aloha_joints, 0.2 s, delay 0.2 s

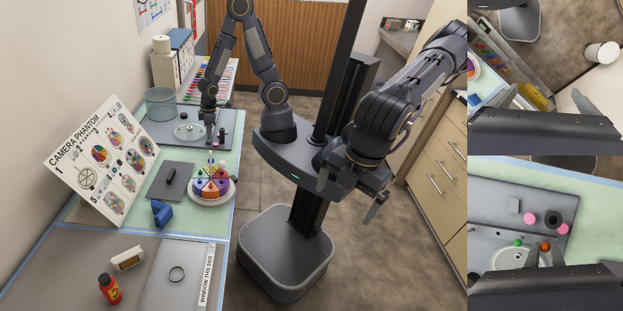R joints 35 14 -3 132 -36 26 23, 265 -374 55, 0 0 -100, 50 86 0, 21. L joints -17 5 -23 94 -18 80 -3, 397 323 307, 0 0 -100, 0 100 0, 110. Torso joints 574. Base. Camera 854 459 758, -52 -58 -63, -76 64 4
[-0.304, 0.090, -0.404, 1.635, -0.319, 1.399, -0.048, 1.00, 0.608, 0.240, -0.057, 2.299, -0.621, 0.457, 0.406, 0.19, 0.574, 0.000, 0.000, 0.000]

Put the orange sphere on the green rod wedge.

[-0.304, 0.089, -0.404, 1.635, -0.319, 1.399, -0.048, 1.00, 0.610, 0.224, -0.049, 2.298, -0.607, 0.473, 0.394, 0.00, 0.574, 0.000, 0.000, 0.000]
